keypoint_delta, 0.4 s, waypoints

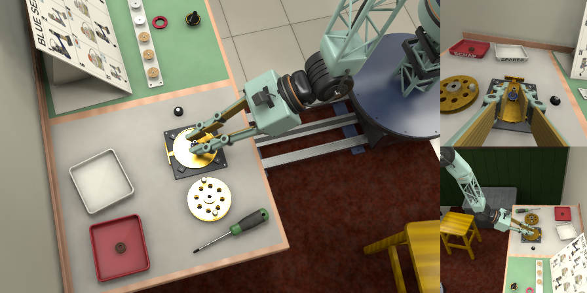R -23 1006 442, -82 53 -23, -27 0 96, 23. Camera 1050, 3 92 39, 100 -3 0

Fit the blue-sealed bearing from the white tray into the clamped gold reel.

R499500500505502489498502514
